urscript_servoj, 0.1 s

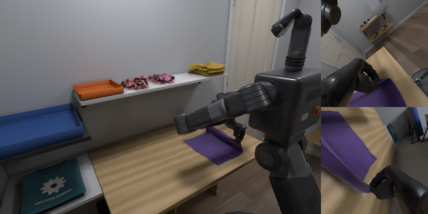R joints 60 31 -76 76 83 -50 -60, 537 -89 884, 29 -7 -95, 0 100 -7, 0, tips 15 42 123, 21 53 126, 4 53 125, -12 48 122, -28 49 109. L joints 56 24 -97 115 49 -42 5, 245 -82 874, 0 -10 -100, 1 100 -10, 0, tips 15 -42 122, 20 -56 125, 4 -56 124, -12 -53 121, -27 -54 109. Torso joints 390. Base. Camera -360 841 1493, 81 -47 -35, -52 -85 -5
servoj([1.0503, 0.5349, -1.3182, 1.3309, 1.4538, -0.8667, -1.0468]) # right
rq_move(255) # right
set_thumb([0.015, 0.042, 0.123]) # right
set_index([0.021, 0.053, 0.126]) # right
set_middle([0.004, 0.053, 0.125]) # right
set_ring([-0.012, 0.048, 0.122]) # right
set_little([-0.028, 0.049, 0.109]) # right
servoj([0.9848, 0.4272, -1.7014, 1.9989, 0.8603, -0.7340, 0.0957]) # left
rq_move(255) # left
set_thumb([0.015, -0.042, 0.122]) # left
set_index([0.020, -0.056, 0.125]) # left
set_middle([0.004, -0.056, 0.124]) # left
set_ring([-0.012, -0.053, 0.121]) # left
set_little([-0.027, -0.054, 0.109]) # left
set_torso([0.390])
set_base([0.000, 0.000, 0.0000])

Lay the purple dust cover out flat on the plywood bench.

servoj([1.0940, 0.4757, -1.3557, 1.3350, 1.3975, -0.8845, -0.9447]) # right
set_thumb([0.016, 0.048, 0.121]) # right
set_index([0.020, 0.049, 0.123]) # right
set_middle([0.004, 0.051, 0.124]) # right
set_ring([-0.012, 0.047, 0.122]) # right
servoj([1.0054, 0.5211, -1.7122, 2.0636, 0.8863, -0.6855, 0.0657]) # left
set_thumb([0.017, -0.052, 0.118]) # left
set_index([0.020, -0.048, 0.122]) # left
set_middle([0.004, -0.055, 0.123]) # left
set_base([0.000, 0.000, -0.0001])
